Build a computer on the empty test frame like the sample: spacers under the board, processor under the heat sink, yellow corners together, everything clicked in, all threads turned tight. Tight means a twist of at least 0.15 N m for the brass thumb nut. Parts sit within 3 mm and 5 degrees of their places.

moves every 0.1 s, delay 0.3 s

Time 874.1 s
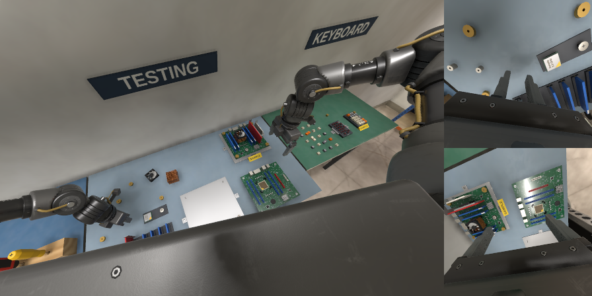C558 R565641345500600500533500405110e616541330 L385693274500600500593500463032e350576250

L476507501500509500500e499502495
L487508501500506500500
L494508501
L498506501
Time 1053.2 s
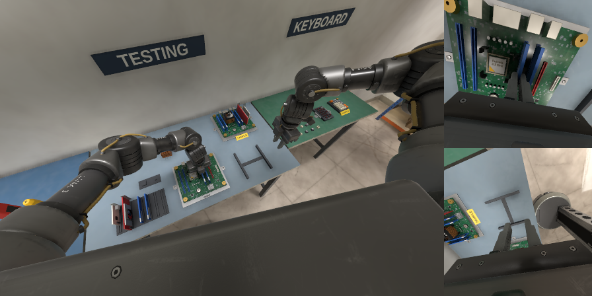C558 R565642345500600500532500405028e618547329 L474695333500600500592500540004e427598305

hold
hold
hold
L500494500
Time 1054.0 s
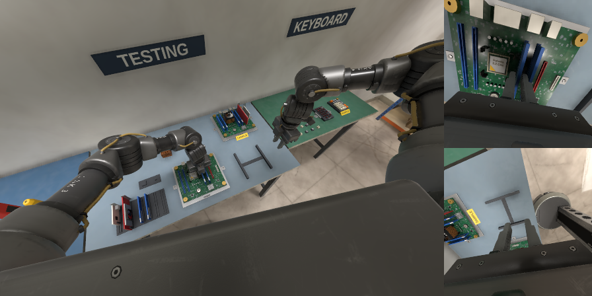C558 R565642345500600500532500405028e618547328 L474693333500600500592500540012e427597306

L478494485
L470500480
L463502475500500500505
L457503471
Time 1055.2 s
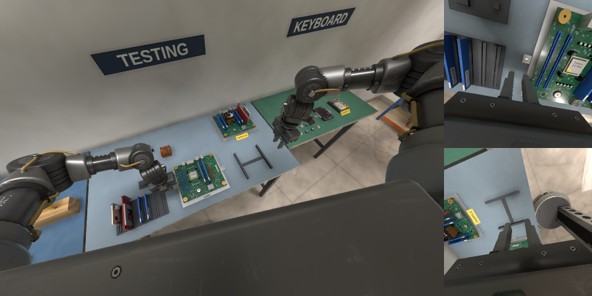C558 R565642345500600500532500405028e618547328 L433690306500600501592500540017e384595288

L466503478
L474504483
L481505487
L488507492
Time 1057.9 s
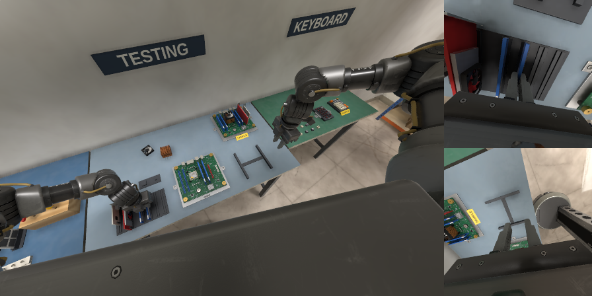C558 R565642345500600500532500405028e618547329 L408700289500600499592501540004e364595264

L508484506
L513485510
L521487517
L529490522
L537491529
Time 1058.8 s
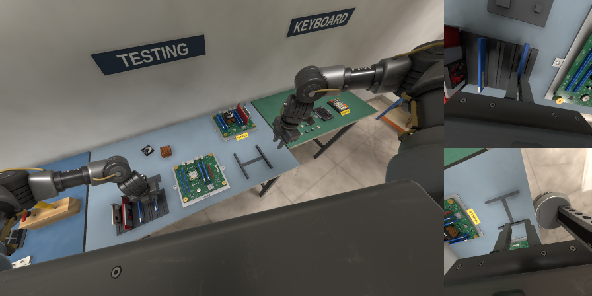C558 R565642345500600500532500405028e618547329 L421692299501600500592499540004e371593276

L541497532
L533501525
L525505519
L517507513501500500500
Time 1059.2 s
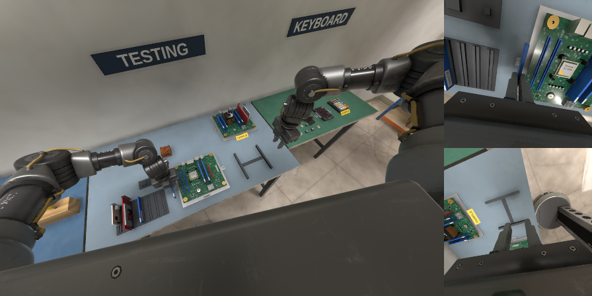C558 R565642345500600500532500405028e618547328 L440689314501600500592499540004e389595292

L510507508
L504505503
L501503501
hold
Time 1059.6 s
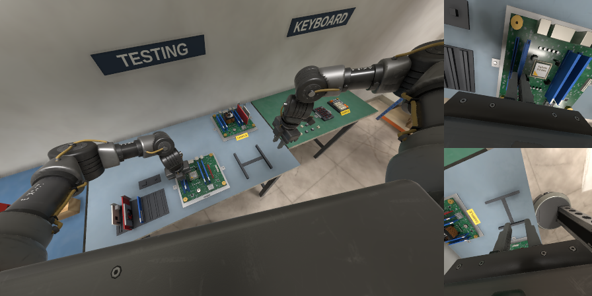C558 R565642345500600500532500405028e618547328 L452691323500600500592500539004e402597299

hold
hold
hold
hold
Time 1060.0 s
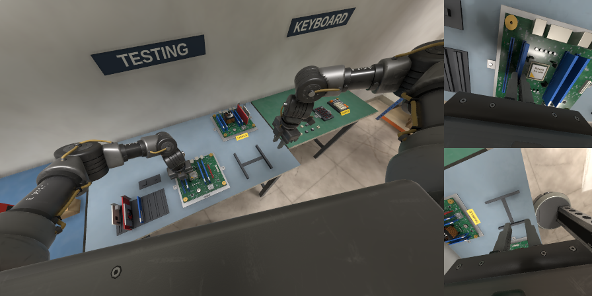C558 R565642345500600500532500405028e618547329 L453692324500600501592499539004e403597299

L499502499
L499504499499499501500
L499506499
L500505500500500500500
L500505500
L500505500
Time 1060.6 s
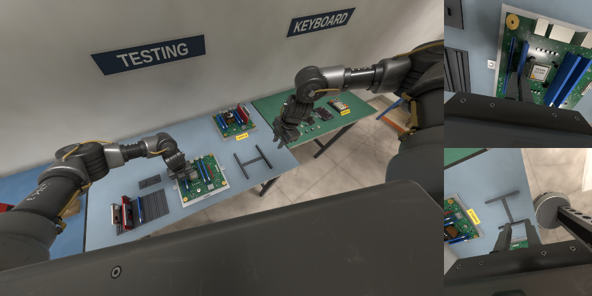C558 R565642345500600500532500405028e618547329 L452693324500600500592501540004e404598299

L500505500
L499507500
L499509500
L499511499
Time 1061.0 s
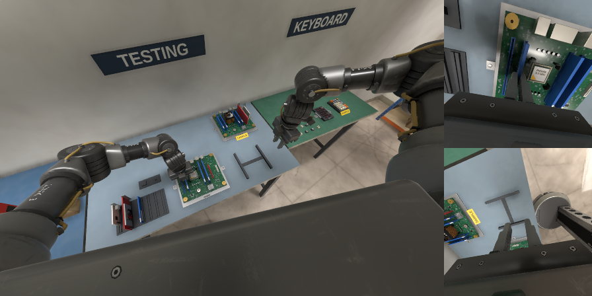C558 R565642345500600500532500405028e618547329 L452695324500600500592500540004e404599299

L499512499
hold
hold
L499506499
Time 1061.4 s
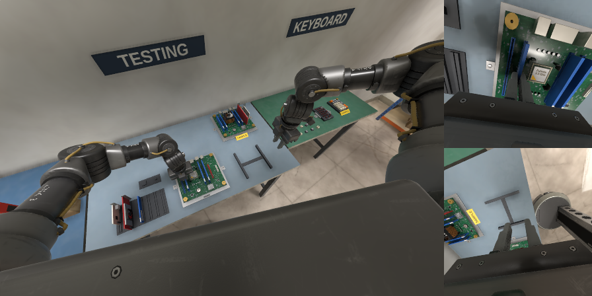C558 R565642345500600500532500405028e617548329 L452695325500600500592500540004e404599299

L499502499500500500510
L499501499500500500508
hold
hold
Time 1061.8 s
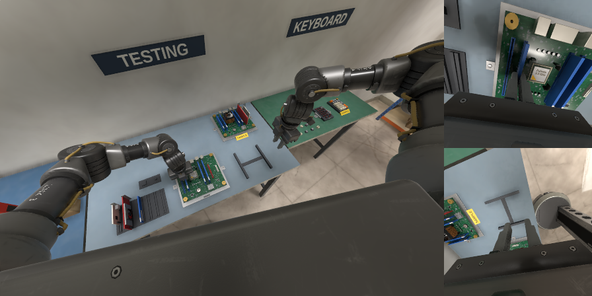C558 R565642345500600500532500405028e618547329 L452695324500600500592500540004e404599298

hold
hold
hold
hold
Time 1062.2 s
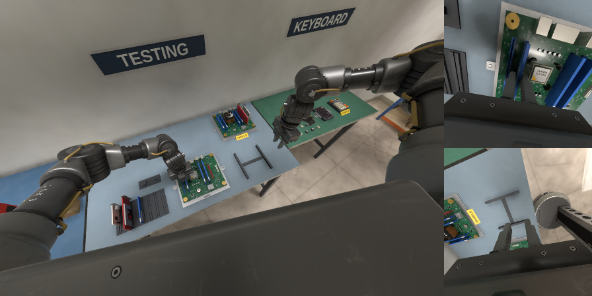C558 R565642345500600500532500405028e618547329 L452695324500600500592500540012e404599298

hold
hold
L500493500e500493504
L499486500
L495482497
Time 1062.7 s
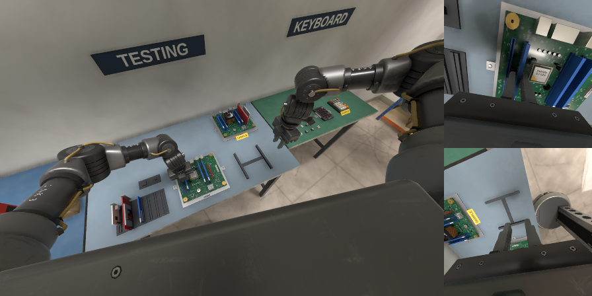C558 R565642345500600500532500405028e618547328 L452695324500600500592500540012e404599298

L489484492
L481489486
L473495481
L464501473
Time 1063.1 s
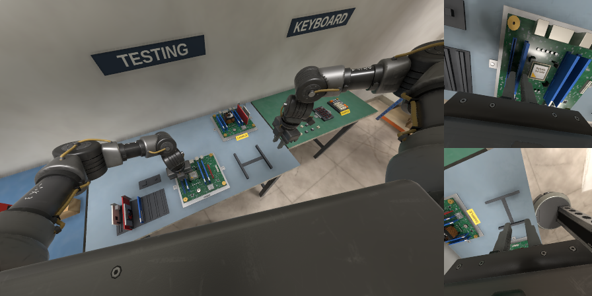C558 R565642345500600500532500405028e618548328 L451691323500600500592500540012e402596299

L457503469500500500505
L451504465
L448504463
L448504462
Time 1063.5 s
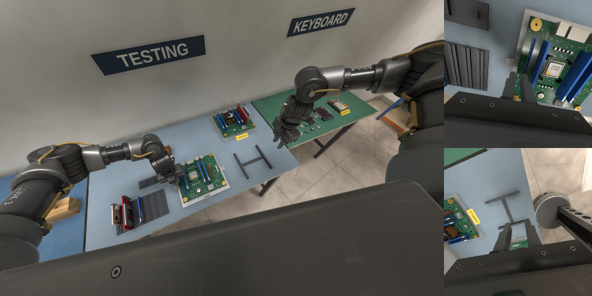C558 R565642345500600500532500405028e618548328 L441688316500600500592500540012e390594293

L450503463
L455503466
L460504471
L469505478
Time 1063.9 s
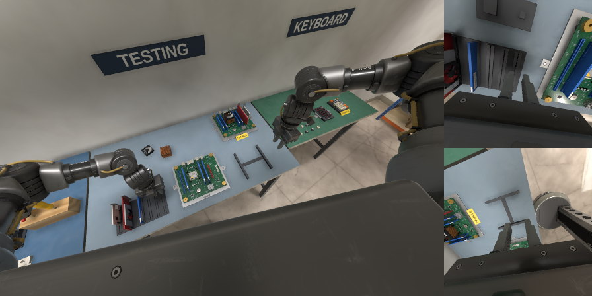C558 R565642345500600500532500405028e618548328 L420690301500600500592500540017e371592277

L477506484e487493481
L486507490
L493508495
L497506498
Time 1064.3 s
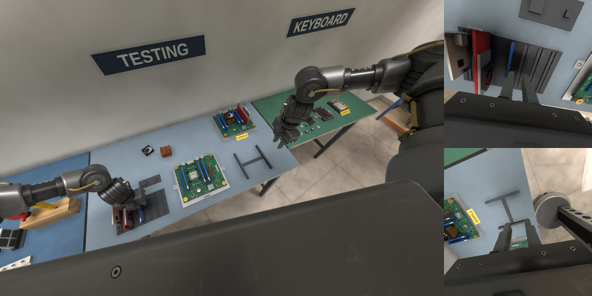C558 R565642345500600500532500405028e618548329 L404691289500600500592500540017e359589261

hold
L500501500
hold
hold
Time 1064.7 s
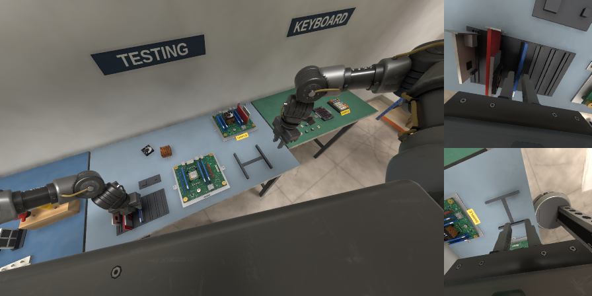C558 R565642345500600500532500405028e618547328 L400694286500600500592500540017e357588258

hold
L501506500500499501500
L503512500
L502515499
L501512500
L500507500
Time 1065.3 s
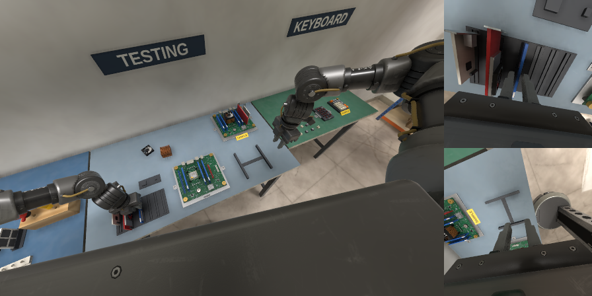C558 R565642345500600500532500405028e618547329 L400695286500600500592500540017e358589258

L500502500
hold
L500500500500500500482
L500500500
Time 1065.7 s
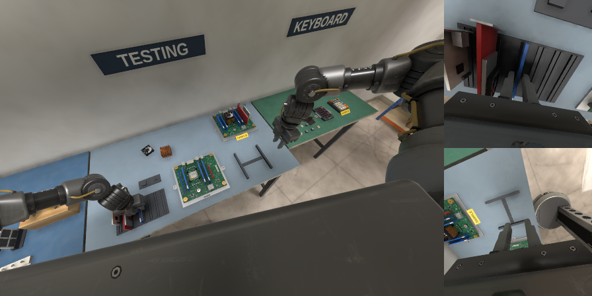C558 R565642345500600500532500405028e618547328 L400700286499600500591501540017e360592259

hold
hold
hold
hold
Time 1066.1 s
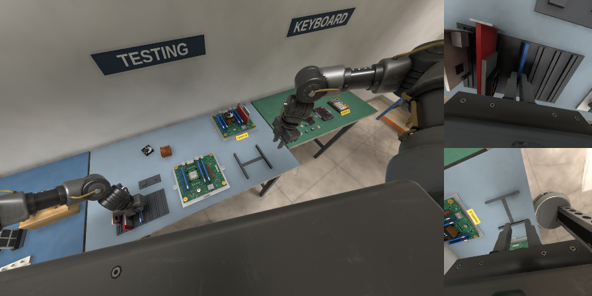C558 R565642345500600500532500405028e618547329 L400700286499600500591501540005e359592259

L500495500500500499500
L502490500
L505486504
L511485508
L518488513
L524492517
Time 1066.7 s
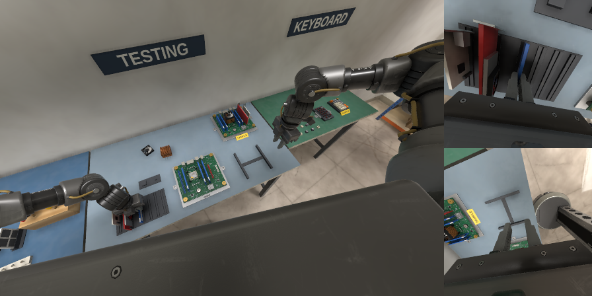C558 R565642345500600500532500405028e618547329 L401697286500600500591500540004e359590259

L530494523
L535494528
L542494532
L545494534500501500500
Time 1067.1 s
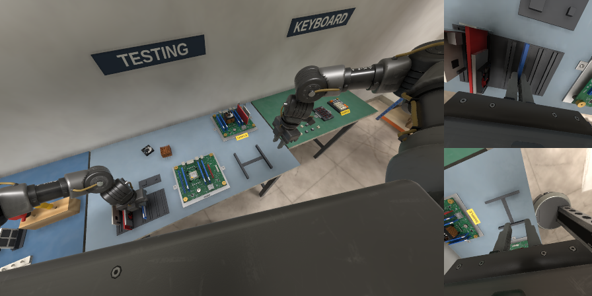C558 R565642345500600500532500405028e618547329 L407693291500600500591500540004e362591264

L546494534e540503541
L544494534
L540496531
L534498526
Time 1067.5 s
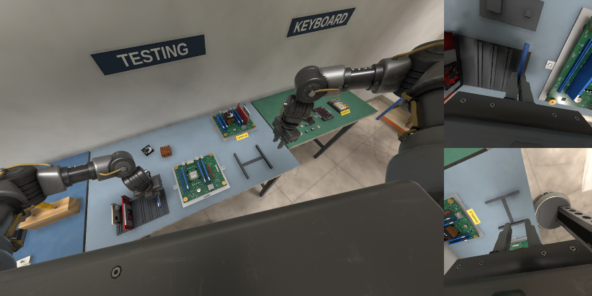C558 R565642345500600500532500405028e618547329 L423691303500600500592500540004e374594279

L528500520
L522503516
L514506511
L508507506
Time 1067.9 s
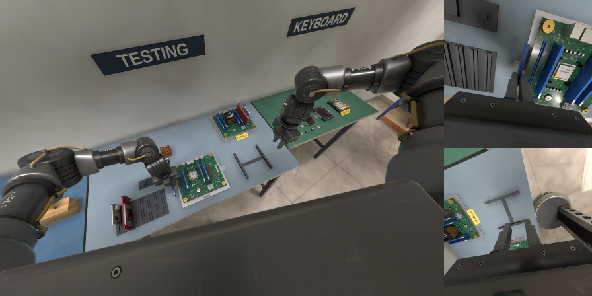C558 R565642345500600500532500405028e618547328 L440689316500600500592500540004e390595292

L503505502
hold
hold
L500500500
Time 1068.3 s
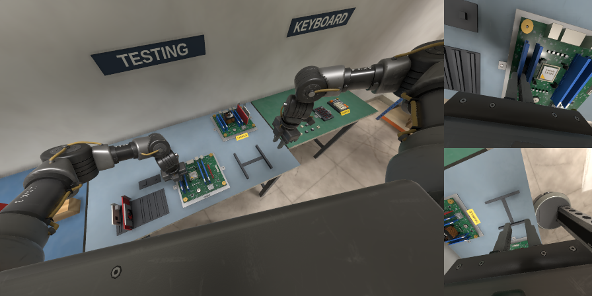C558 R565642345500600500532500405028e618547328 L447692321500600500592500540004e398597296

hold
hold
hold
L500502500
L499504500
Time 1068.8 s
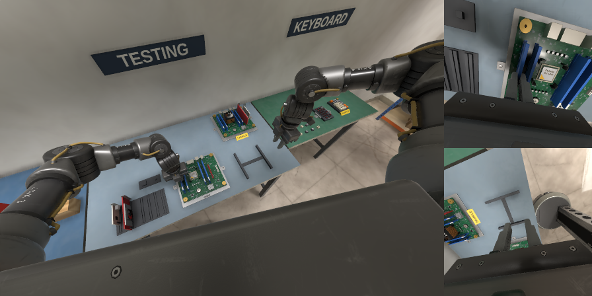C558 R565642345500600500532500405028e618547328 L447692321500600500592500540004e398597296

L499505500
L500505500
L500505500
L500505500
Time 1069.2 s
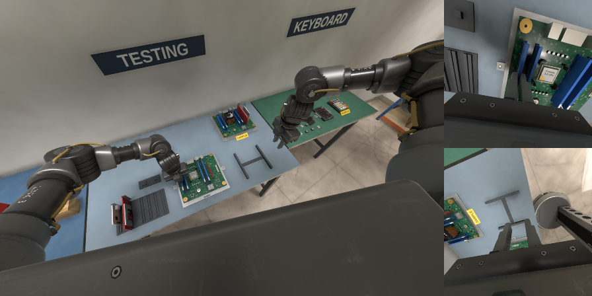C558 R565642345500600500532500405028e618547329 L447693322500600500592500540004e398597296

L500505500
L500507500
L500509500
L500511500
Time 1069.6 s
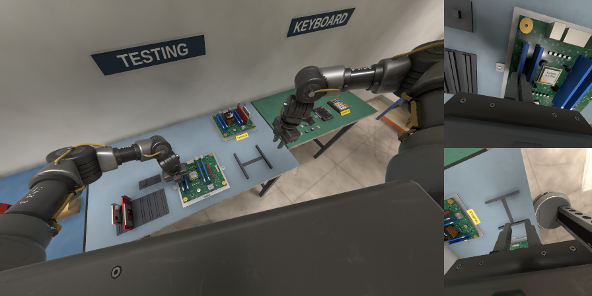C558 R565642345500600500532500405028e618548329 L447695322500600500592500540004e399598296

L500512500
L500511500
hold
hold
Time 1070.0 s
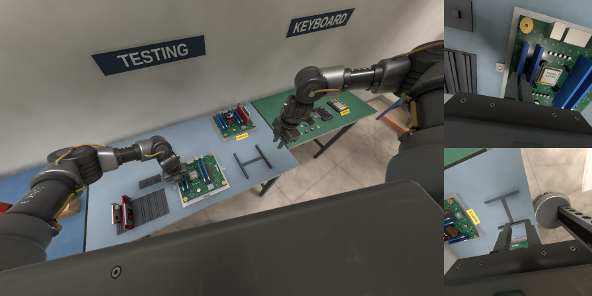C558 R565642345500600500532500405028e617548330 L447695323500600500592500540004e399599297

L500506500
L500502500500499500510
L500501500500499500508
hold
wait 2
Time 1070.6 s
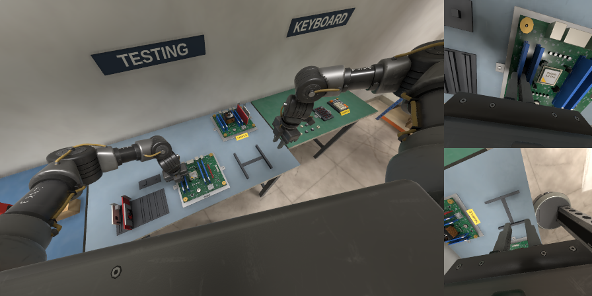C558 R565642345500600500532500405028e618547328 L447695321500600500592500540004e399598296

hold
hold
L500493500500501500500
L499486499
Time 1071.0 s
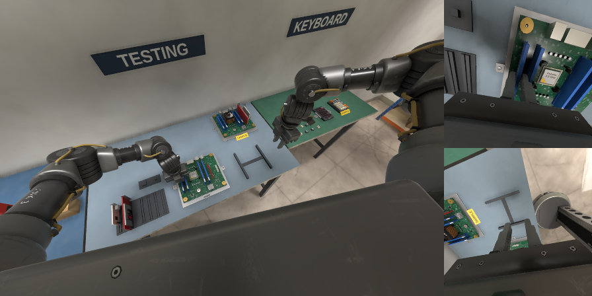C558 R565642345500600500532500405028e618547329 L447695322500600500591500540012e399599296

L495482497
L489482493
L482485488
L475490484
L466492479
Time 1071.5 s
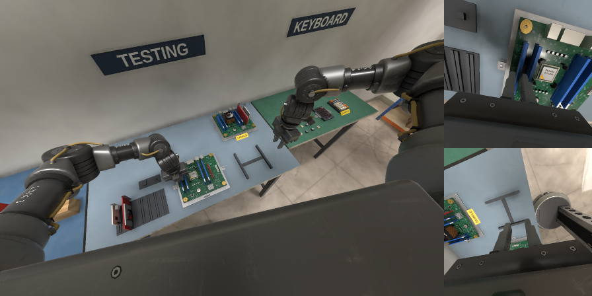C558 R565642345500600500532500405028e618547328 L446690321500600500592500540012e395595296

L458493474499500500507
L453493469e456487469
L449493466e454485463
L448492466e455484458
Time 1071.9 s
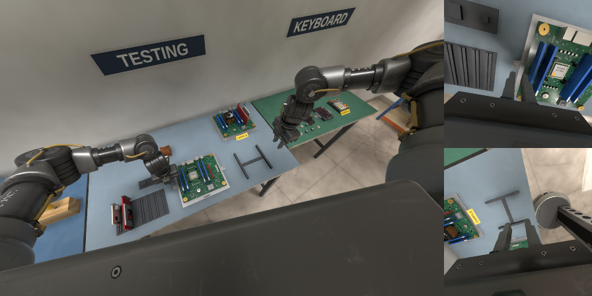C558 R565642345500600500532500405028e618547328 L436686315500600500592500540012e386593291

L447492466e457483453
L448493466e461482451
L448494466
L449497466
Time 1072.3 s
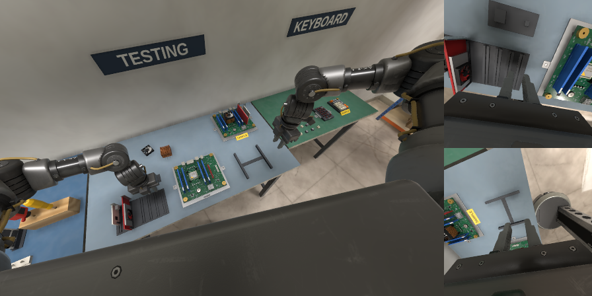C558 R565642345500600500532500405028e618547328 L416682302500600500592500540019e367587276

L451499468
L456502471
L463503476
L471505482
